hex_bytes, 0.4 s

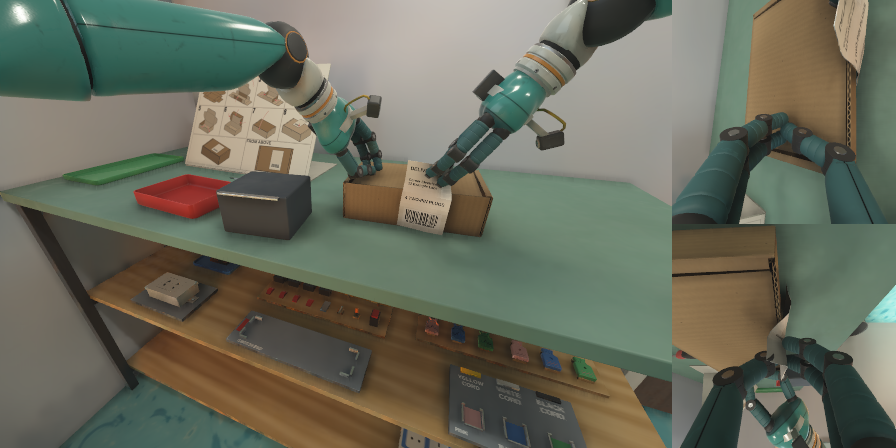R 158 119 393, -55 82 17, -29 0 -96, 0, tips 0 -7 146, 12 6 147, -12 7 147. L 64 138 488, 58 71 40, -24 61 -75, 0, tips 0 5 144, 12 -3 147, -12 -4 147. Base. Head -7 28. Camera 222, 0 47 88, 100 0 0

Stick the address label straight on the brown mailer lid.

8077E9807800800800FFF800800800800800800800800800800800800800800800FFF800800800800800800800800800800800800800800
